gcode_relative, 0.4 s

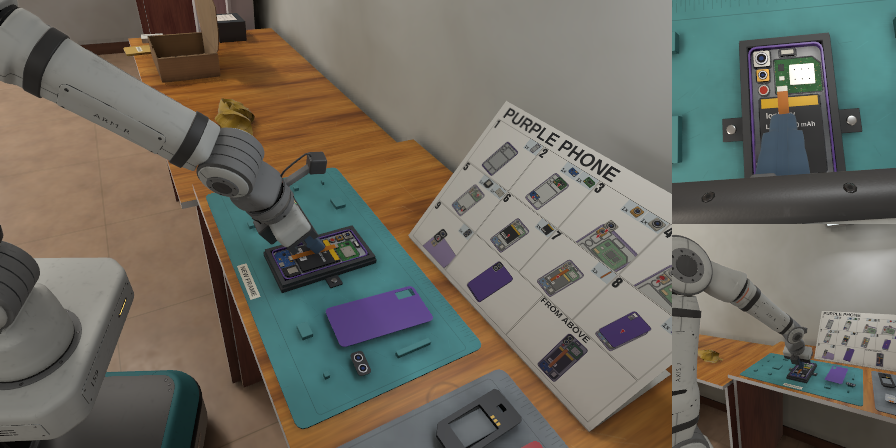R 560 54 33, 51 20 -84, 37 -93 0, 0. Base. Camera 529 -441 513, 9 75 -66, 100 -7 6

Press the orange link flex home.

G91 G1 X0.7 Y0.0 Z-13.1 A-0.1 B0.3 C-0.1 S1.2
